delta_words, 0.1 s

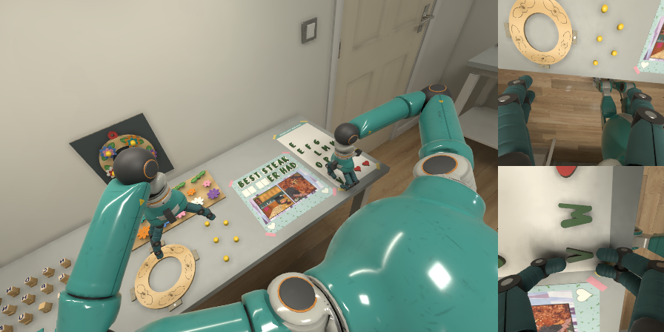R 235 716 587, 1 100 0, 49 -1 -87, 37, tips 0 -27 130, 12 26 131, -12 26 131. L -244 482 288, 1 100 0, 83 -1 56, 126, tips 0 75 145, 12 -74 147, -12 -74 147. Base. Camera 717, -12 69 71, 99 17 0

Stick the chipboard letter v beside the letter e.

R right 0 close 6t500505500i500496500m500496500 B500500500
